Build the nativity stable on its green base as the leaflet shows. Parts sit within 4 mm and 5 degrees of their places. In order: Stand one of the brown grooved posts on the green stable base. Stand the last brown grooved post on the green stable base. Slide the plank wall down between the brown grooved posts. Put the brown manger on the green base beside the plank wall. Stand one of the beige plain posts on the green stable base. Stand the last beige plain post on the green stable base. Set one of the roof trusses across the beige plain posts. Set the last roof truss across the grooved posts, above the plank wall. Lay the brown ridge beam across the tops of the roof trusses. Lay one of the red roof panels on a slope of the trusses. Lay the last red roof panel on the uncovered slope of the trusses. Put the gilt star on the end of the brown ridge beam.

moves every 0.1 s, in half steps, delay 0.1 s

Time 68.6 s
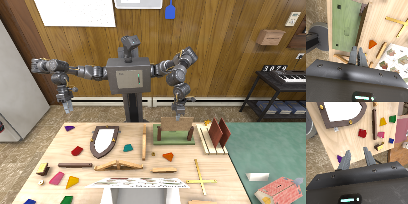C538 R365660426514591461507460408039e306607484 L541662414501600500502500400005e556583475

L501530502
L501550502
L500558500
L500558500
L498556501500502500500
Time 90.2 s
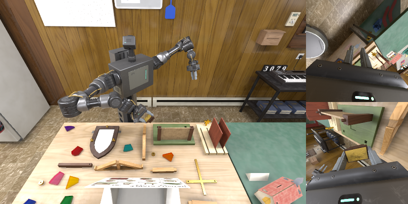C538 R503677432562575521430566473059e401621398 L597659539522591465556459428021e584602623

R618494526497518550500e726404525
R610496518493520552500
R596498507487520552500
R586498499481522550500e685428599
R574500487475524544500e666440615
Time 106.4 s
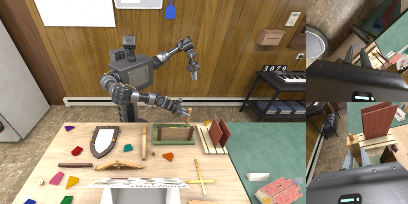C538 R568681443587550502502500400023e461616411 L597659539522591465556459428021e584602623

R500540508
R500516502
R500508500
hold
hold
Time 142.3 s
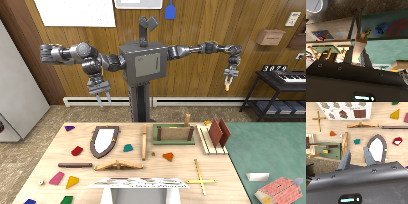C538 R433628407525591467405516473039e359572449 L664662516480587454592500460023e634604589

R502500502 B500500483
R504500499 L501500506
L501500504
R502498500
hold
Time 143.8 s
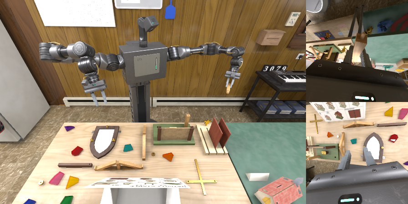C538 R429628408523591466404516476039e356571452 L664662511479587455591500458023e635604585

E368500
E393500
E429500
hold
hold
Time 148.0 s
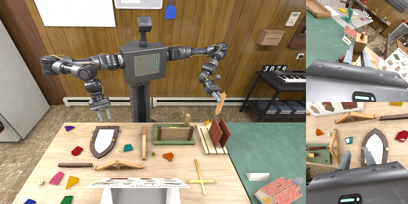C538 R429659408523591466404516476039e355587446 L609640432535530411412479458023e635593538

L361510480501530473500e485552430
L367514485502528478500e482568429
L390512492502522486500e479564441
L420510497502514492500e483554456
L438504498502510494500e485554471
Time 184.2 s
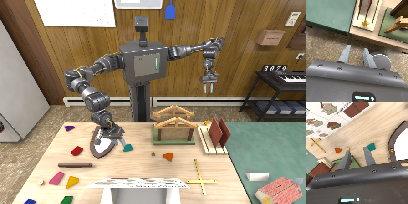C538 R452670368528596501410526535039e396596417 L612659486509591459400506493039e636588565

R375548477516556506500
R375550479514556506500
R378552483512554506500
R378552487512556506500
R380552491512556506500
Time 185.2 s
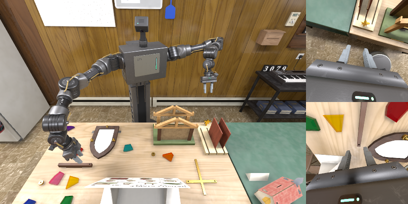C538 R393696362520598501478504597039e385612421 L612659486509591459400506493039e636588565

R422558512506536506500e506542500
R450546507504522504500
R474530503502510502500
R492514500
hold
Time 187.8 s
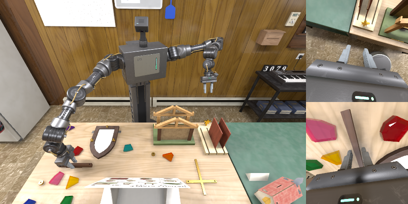C538 R381714364517599500499500600029e389625421 L612659486509591459400506493039e636588565

R502512500
R502510500
R502510502
R502510500
R502508500
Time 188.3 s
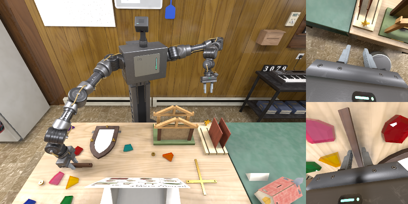C538 R382717364517599500499500600029e390627421 L612659486509591459400506493039e636588565

R500504500
hold
hold
R500500500500500500471
hold
hold
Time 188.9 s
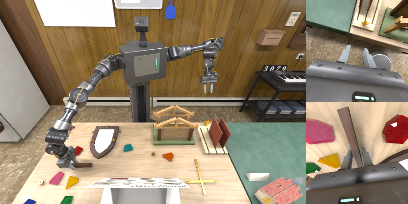C538 R382718364517599500499500600019e391628420 L612659486509591459400506493039e636588565

hold
hold
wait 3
R500484500
R500468502
R500448506
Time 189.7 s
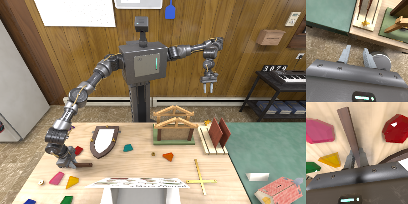C538 R382715364517599500499500600015e389625421 L612659486509591460400506493039e636588565

R502436512
R505424524
R509420538
R511420556e403446560
R516432570e412452566
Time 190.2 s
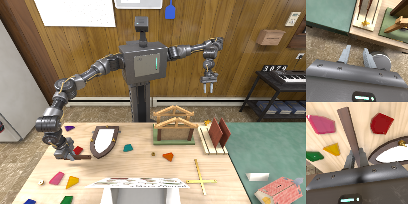C538 R383700369517599500499501600015e374615427 L612659486509591460400506493039e636588565

R520456584e418468566
R520480588
R516498570502500498500
R511506544
R506508520
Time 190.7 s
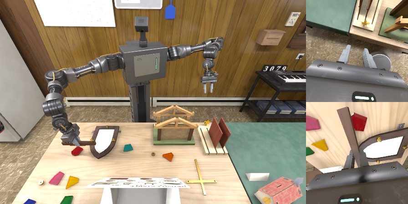C538 R387692387517599499499501600015e355609442 L612659486509591459400506493039e636588565

hold
hold
hold
hold
R500492500e500492500 L500492500e500492500
R500478500e500478500 L500478500e500478500
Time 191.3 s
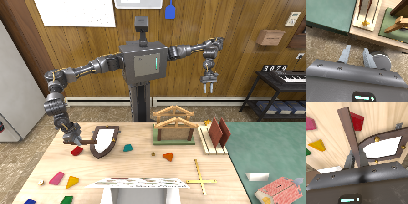C538 R387693388517598500499500600015e354609443 L612659486509591459400506493039e636588565

R500460500e500462500 L500462500e500462500
R500448502e500452500 L500448500e500454500
R500442502e498450502 L500442502e500450502
R500444500e500450500 L500444500e500448502
R500452500e500452500 L500452500e500452500
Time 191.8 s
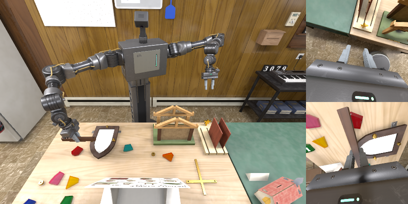C538 R387681389517598500499500600015e354598443 L612648486509591459400506493039e636577566

R500454500e500454500 L500456500e500456500
R500458500e500458500 L500458500e500458500
R500460500e500460500 L500460502e500458500
R502458500e500458500 L500458502e500456500
R500458500e500456500 L500460500e500458500
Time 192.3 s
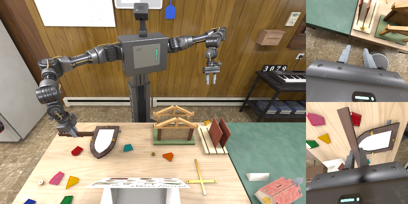C538 R387671389517598500499500600015e354587443 L612637486509591459400506493039e636566566

R500466500e500462500 L500468500e500464498
R500482500e502474498 L500482500e502474498
hold
hold
hold
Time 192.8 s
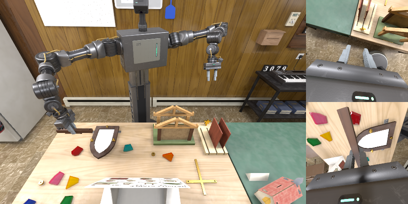C538 R387666388517598500499500600015e354582443 L612632486509591459400506493039e636560565

hold
hold
R530494509500488500500
R562492518500474500500
R599490526500460500500
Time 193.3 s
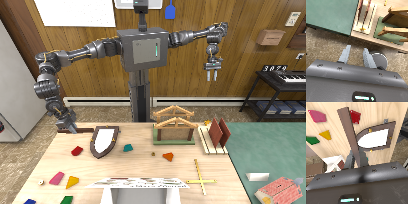C538 R391665389517598501494500600015e354582443 L612632486509591459400506493039e636560565

R617488531500456500500e537488465
R629486535500456500500e547482455
R629484537500460500500e559470453
R629486539502464500500e565474446
R629486537502466500500e573480446
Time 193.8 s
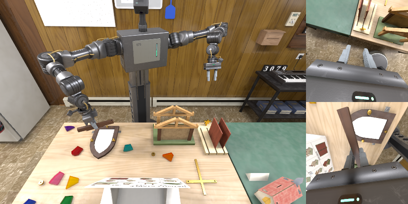C538 R420662397515599506460500592015e364579434 L612632486509591459400506493039e636561565

R629488537500466498500e579488450
R629488535500466498500e593476450
R631484535500468498500e601472452
R629486535500470500500e609476453
R629488537500470500500e615486461
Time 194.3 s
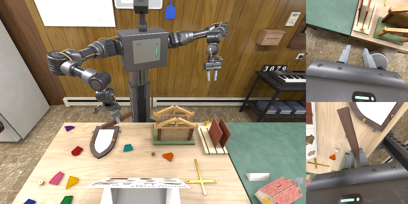C538 R454659407513599511435500576015e391572419 L612632486509591460400506493039e636561565

R631486537500468500500
R627488537500468500500
R629484537500468500500
R627488535500470500500
R627488535500470498500
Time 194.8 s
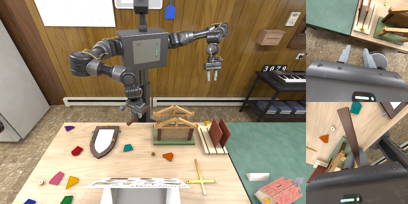C538 R483656415509599514418500557015e415570413 L612632486509591459400506493039e636561565

R629486535500468498500e636488511
R629486535500466500500e639482521
R629486535500464500500e643482532
R627488537500462500500e637486543
R625488535500460498500e637486555
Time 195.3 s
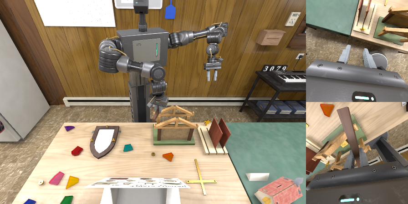C538 R514653423505599516405500532015e449567417 L612632486509591460400506493039e636561565

R617492533500458498500
R599502528500462498500
R579514522498468500500
R544518511498480500500
R520516506500490500500
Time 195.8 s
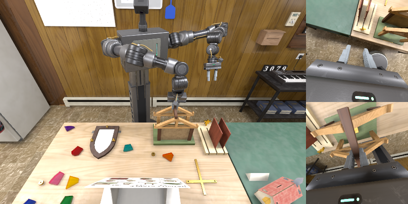C538 R539654431500599517400500501015e479566431 L612632486509591459400506493039e636561565

R504510500500496498500
hold
hold
hold
hold
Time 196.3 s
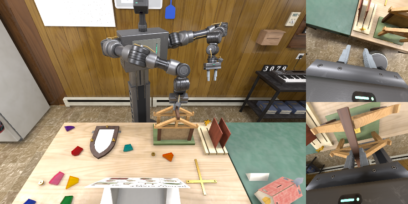C538 R541656431500599517400500498015e483568434 L612632486509591459400506493039e636561565

R500502500
R498504498
R498506498
R500508498
R500508500
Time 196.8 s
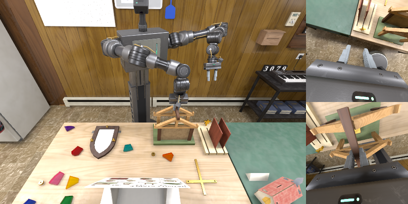C538 R541657430500599517400500498015e483569434 L612632486509591459400506493039e636561565

R500508500500500502500
R500508498
R500510498
R498510500
R498510500
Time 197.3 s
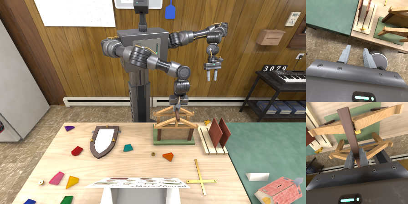C538 R541659430499599517400499498015e484570434 L612632486509591459400506493039e636561565

R500508500
R500510500
R500510500
R500510500
R500508500
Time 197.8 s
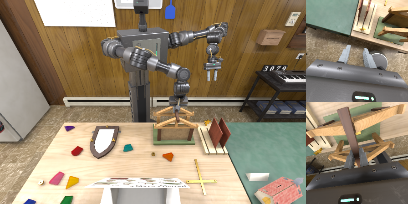C538 R541662430499599517400499498015e484572434 L612632486509591459400506493039e636561565

hold
R500500500
hold
hold
hold
hold
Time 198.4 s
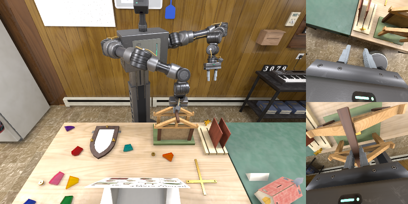C538 R541662430499599517400499498015e485572435 L612632486509591459400506493039e636561565

hold
R498500500500500500516
hold
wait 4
E504500
E523500
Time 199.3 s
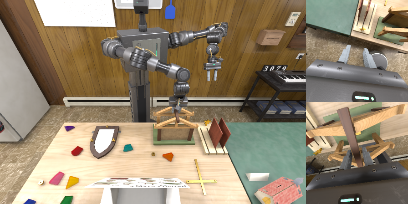C538 R541662430499599517400499498031e484572434 L612632486509591459400506493039e636561565

E554500
E588500
E612500
E618500
E605500
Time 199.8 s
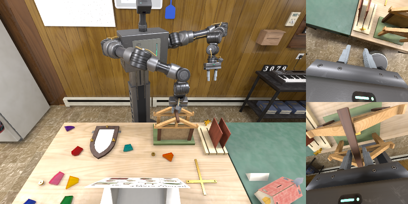C538 R541662430499599517400499498031e484572434 L612632486509591459400506493039e636561565

E575500
hold
hold
hold
hold
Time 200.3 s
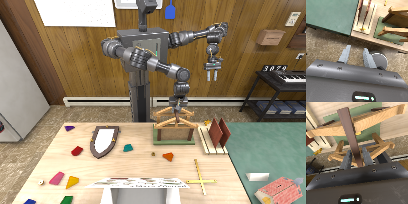C538 R541662430499599517400499498031e484572434 L612632486509591459400506493039e636561565

hold
hold
R500496500 L499502494500500500490
R500482497 L499512469502500501500
R499464494 L496524436506502502500
R499448489 L495536402508502503500
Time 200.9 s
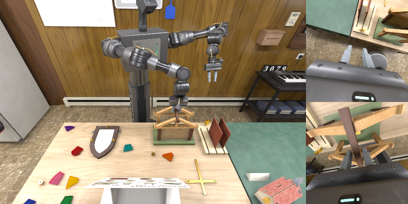C538 R541660430499599517400499498031e484571434 L612633482508591460400506493029e636560563

R495440484500502497500 L495544379508504503500
R478446476497508498500 L495548372508502503500e476490362
R457458471494516495500 L494548371508502503500
R426478465491524493500 L494546371506502502500
R399494460489530489500 L494546371506502502500
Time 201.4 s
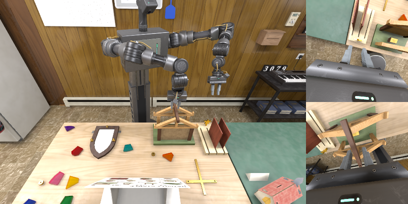C538 R534647424504599513400503507031e472562427 L611645450504594467400503496029e630558525

R378504461489532489500 L492546370506502502500
R372510466489530489500e345504445 L493546373506502502500
R370510472487528490500 L496550385506504502500
R368510478489528491500 L499550403505502504500
R367510482489526491500 L500540434503502502500
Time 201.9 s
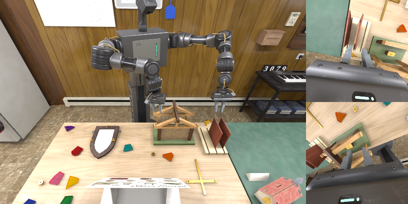C538 R506649416514599501405513529031e441563416 L610656423501596473400501499029e618564501

R365512484489526491500 L501524463
R366512487489526491500e359510509 L500510487
R365512488491526493500 L501502496
R365512488491526493500 L502500501
R366514487489526491500
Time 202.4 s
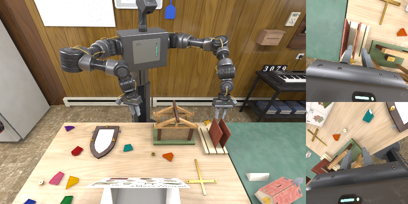C538 R470652412521597487417525550031e398567417 L610661416500596474400500499029e611570492

R366518487489528491500
R365522488487530490500 L500500500
R365524488487532490500e362536583
R370524488487532490500e372530593
R403518491489526491500e406524579 Le497492498
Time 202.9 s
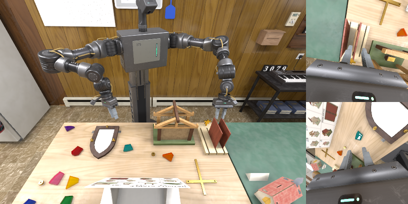C538 R440657409524593473432536564031e369574430 L610661416500596474400500499029e611570492

R439512493492516494500
R474506498496508499500
R491504498 L503502500502500501500
hold
hold
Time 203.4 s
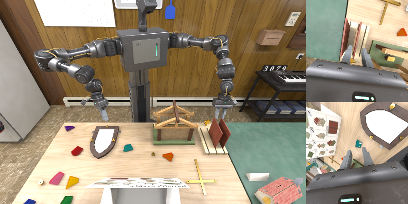C538 R429659408523591466441541569031e355578442 L610661416500597474400500499029e611569492

hold
hold
hold
L498500499
hold
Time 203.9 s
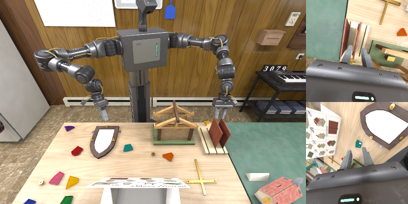C538 R429659408523591466441541569031e355578442 L610661416500597474400500499029e611569492

hold
hold
L501522496
L500544490498498499500
L501560486
L502556484
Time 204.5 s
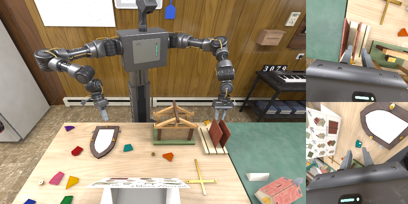C538 R429659408523591466440541569031e355578442 L609666415501597474400500498029e609574489

L503548487
L500538490
L498526493
L500518497
L500508497
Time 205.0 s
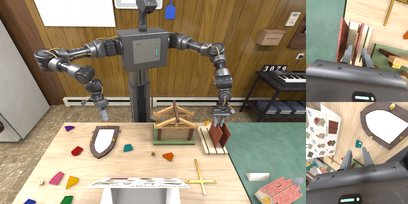C538 R429659408523591466440541569031e355578442 L610676412501597474400500498029e606580486

hold
hold
hold
L499500502500500500471
hold
hold
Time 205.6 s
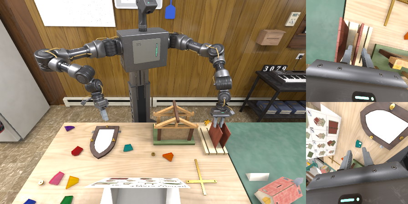C538 R429659408523591466440541569031e355578442 L609677412501596474400500498023e606581486

hold
hold
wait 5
L502500501
hold
hold
